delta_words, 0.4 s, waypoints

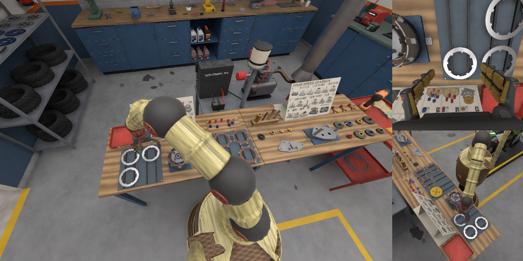R -306 850 424, 1 100 -1, -98 1 -20, 120. Base. Camera 925, 0 83 56, 100 -1 0

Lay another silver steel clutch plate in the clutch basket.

R left 7 down 43 away 3 tipleft 1 open 12
